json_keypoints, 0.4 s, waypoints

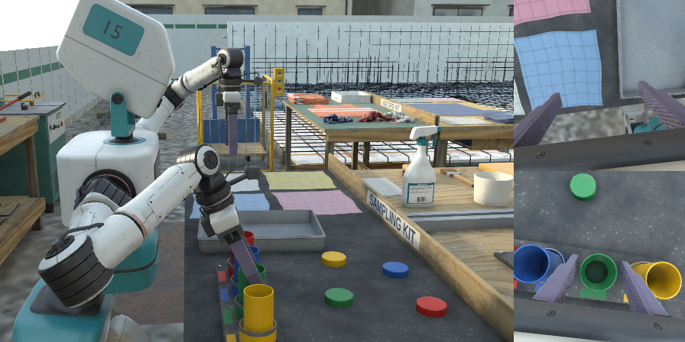R 348 -338 92, 42 1 -91, 0 -100 0, 69. L 348 293 228, 0 0 -100, 0 -100 0, 128. Base. Camera 232 -1326 558, 12 96 -24, 99 -12 0
{"right": {"points": [298.5, -338.7, 201.0, 348.3, -293.5, 92.1, 348.6, -382.7, 91.7]}, "left": {"points": [347.6, 292.6, 348.2, 347.7, 218.5, 228.2, 347.5, 366.5, 228.2]}, "base": [0.0, 0.0, 0.000]}

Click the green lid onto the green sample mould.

{"right": {"points": [300.1, -336.1, 244.2, 351.0, -291.5, 135.6, 351.2, -380.7, 135.6]}, "left": {"points": [347.6, 292.8, 348.1, 347.7, 218.7, 228.2, 347.5, 366.7, 228.1]}}
